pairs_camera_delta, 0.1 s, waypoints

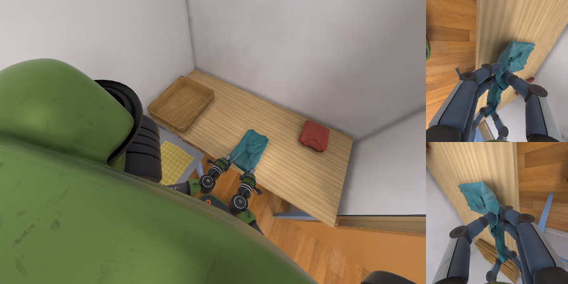R 199 180 816, 24 -15 96, -53 81 26, 0, tips 0 -10 144, 12 0 147, -12 0 147. L 90 119 847, 43 -4 90, 34 -92 -20, 0, tips 0 14 144, 12 1 146, -12 0 146. Base. Camera 944, 0 -45 -89

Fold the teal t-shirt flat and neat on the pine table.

R: position x=-8 y=+3 z=-25 rotation rx=+1.0 ry=+1.1 rz=-1.0 thumb thumb_x=+0 thumb_y=+21 thumb_z=-11 index index_x=+0 index_y=-18 index_z=-10 middle middle_x=+0 middle_y=-18 middle_z=-10 | L: position x=-8 y=+1 z=-25 rotation rx=+1.4 ry=+0.5 rz=+0.3 grip=+1 thumb thumb_x=+0 thumb_y=-21 thumb_z=-11 index index_x=+0 index_y=+17 index_z=-10 middle middle_x=+0 middle_y=+17 middle_z=-10 | base forward=+0 left=+0 turn_left=+0.0
